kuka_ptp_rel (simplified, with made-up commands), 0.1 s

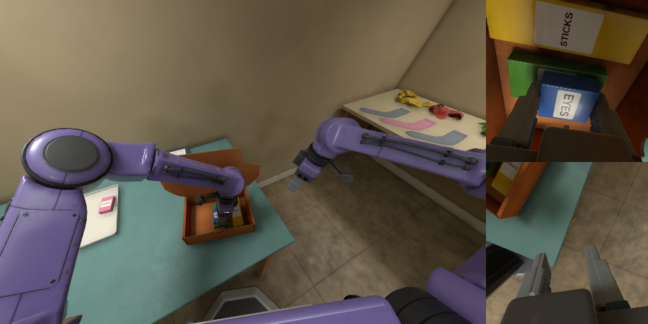R joints 137 67 51 123 -41 -86 24, 427 -217 202, 6 25 -97, 76 -64 -11, 40. L joints 116 3 48 99 -44 -77 13, 425 46 40, -2 26 -96, -100 -8 0, 54. Torso joints 681. Base. Camera 131 -9 638, 68 -8 -73, -12 -99 0

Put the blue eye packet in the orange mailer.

R: PTP_REL {A1 -0.06, A2 -0.14, A3 0.02, A4 -0.09, A5 0.02, A6 0.05, A7 -0.01}
L: PTP_REL {A1 -0.03, A2 0.05, A3 -0.02, A4 -0.03, A5 -0.01, A6 0.01, A7 -0.08}
L: GRIP(50.0)
